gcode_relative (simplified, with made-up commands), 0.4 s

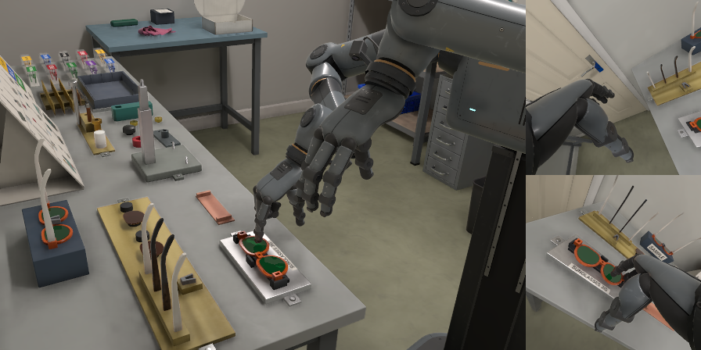R 465 -265 47, -2 0 -100, 98 -22 -2, 60, tips 16 -7 123, 28 95 126, 6 44 75, -13 40 67. L 584 -18 291, 0 0 -100, -100 0 0, 96, tips 17 13 122, 29 -106 123, 6 -107 125, -18 -107 121. Camera 1063 380 618, -58 -67 -46, -76 65 2

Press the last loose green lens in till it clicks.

T1 G91 G1 X-0.7 Y-2.2 Z14.6 A0.1 B0.3 C-0.2 S61.0
T1 M100 (index) 0.3 3.7 -0.6
T2 G91 G1 X-1.5 Y-2.2 Z-0.2 A0.0 B0.0 C-0.1 S96.0
